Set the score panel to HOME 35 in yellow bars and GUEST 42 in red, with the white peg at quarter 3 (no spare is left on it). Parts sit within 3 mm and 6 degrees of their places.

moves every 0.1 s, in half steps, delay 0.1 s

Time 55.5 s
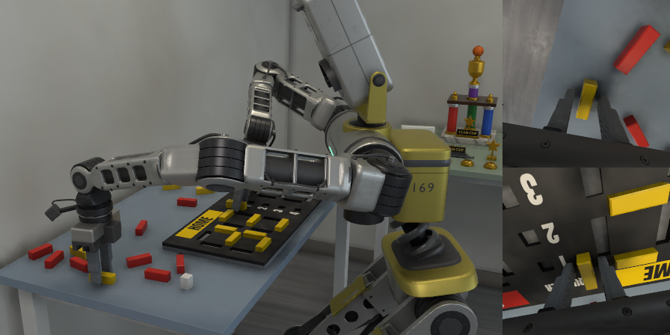C518 R497641597477597510460500408033e518568660 L430644511500600500527500596033e494575482

R494492502486500469500
R494492502486500471500
R498496501493500483500
hold
R500500500500500500500
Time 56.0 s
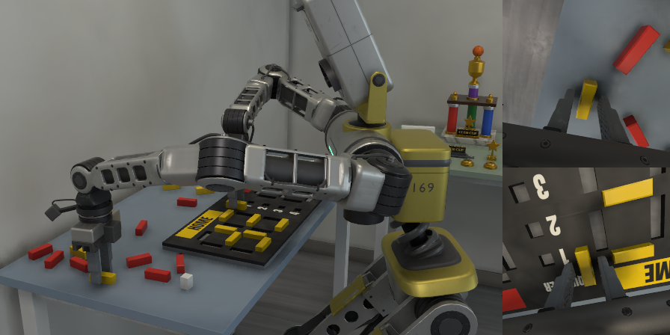C518 R496639597499600500460500409033e521571664 L430644511500600500527500596033e494575482

hold
R501500502500500500467
Re501494497
R500500500
hold
R500498500
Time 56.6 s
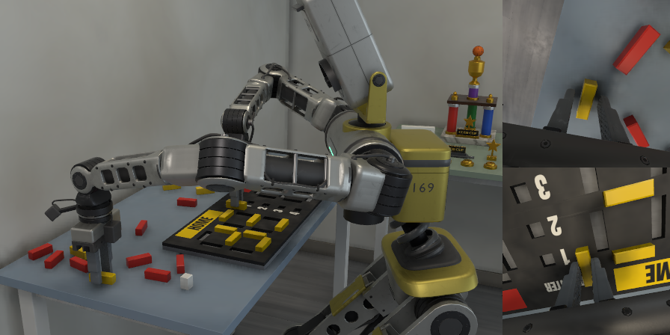C518 R496639597500600500460500408015e521571664 L430644511500600500527500596033e494575482

R500492500
R499486496
R498474482
R498466461
R496476434
